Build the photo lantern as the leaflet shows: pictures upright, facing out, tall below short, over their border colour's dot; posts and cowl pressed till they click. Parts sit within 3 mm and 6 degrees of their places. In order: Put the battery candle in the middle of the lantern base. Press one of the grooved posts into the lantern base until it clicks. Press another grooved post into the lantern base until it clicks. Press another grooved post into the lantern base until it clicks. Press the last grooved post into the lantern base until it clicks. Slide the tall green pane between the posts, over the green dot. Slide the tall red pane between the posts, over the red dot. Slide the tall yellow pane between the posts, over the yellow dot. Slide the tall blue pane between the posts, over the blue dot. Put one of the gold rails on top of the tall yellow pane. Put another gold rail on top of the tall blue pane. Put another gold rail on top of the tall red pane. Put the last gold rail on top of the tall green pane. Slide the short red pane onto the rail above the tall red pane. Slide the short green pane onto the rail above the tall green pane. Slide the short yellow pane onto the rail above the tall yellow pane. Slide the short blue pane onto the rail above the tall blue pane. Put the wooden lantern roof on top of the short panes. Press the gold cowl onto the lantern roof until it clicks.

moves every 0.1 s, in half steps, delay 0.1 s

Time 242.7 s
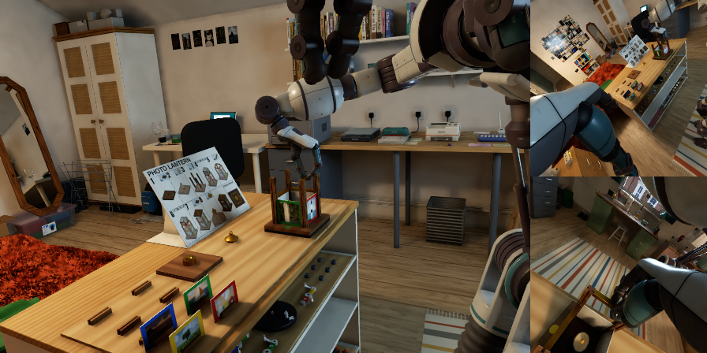C515 R529590585502600498590497456006t521544653i533572654m508570655e609513597 L524499325500600500558500419119t522514652i530370654m506370654e638474265

R500532500
R500546502
R500560500502500498500
R500560500
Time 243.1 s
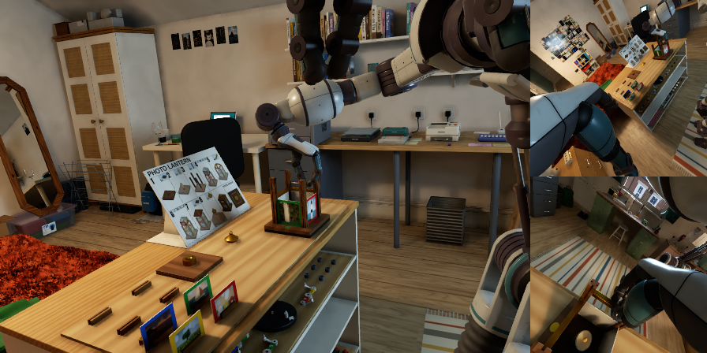C515 R529597585502600498590497456006t521544653i533572654m508570655e608516596 L524499325500600500558500419119t522514652i530370654m506370654e638474265

R500550500
R500534500
R500520500
R500512500
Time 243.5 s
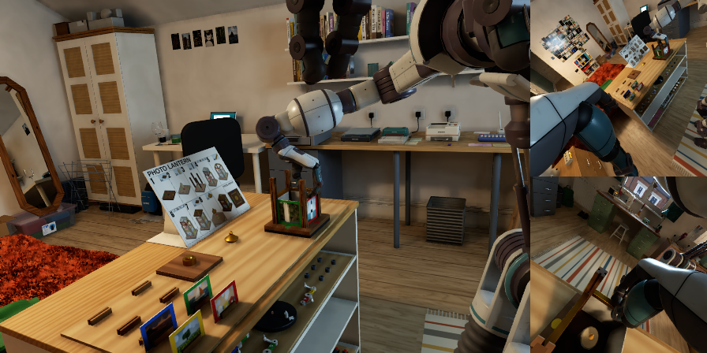C515 R529606585503600499590497456006t521544653i533572654m508570655e606521595 L524499325500600500558500419119t522514652i530370654m506370654e638474265

hold
hold
hold
Rt500509498i499496499m500495498
Rt500499500i500499500m500499500
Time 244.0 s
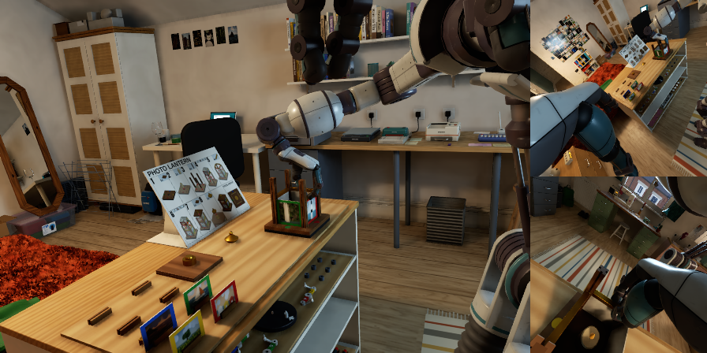C515 R529607585503600499590497456006t521544653i533572654m508570654e606522595 L524499325500600500558500419119t522514652i530370654m506370654e638474265

Ri500501500m500501500
hold
Rt500500499i500501500m500501500
Rt500499500i500501500m500501500
